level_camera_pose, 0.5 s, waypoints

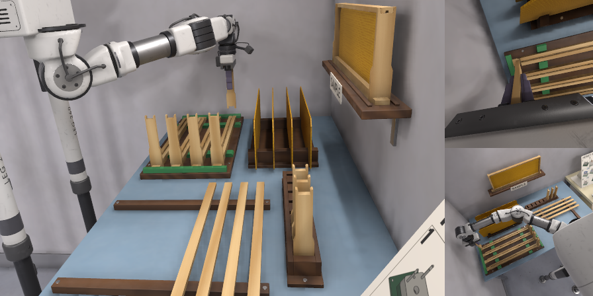R 6 303 1419, 0 100 0, -12 0 -99, 9. Base. Camera 458, -3 36 93, 100 7 0
R502576605500600500488500401009 B500500500

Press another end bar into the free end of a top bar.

R502584605500600500488500401000
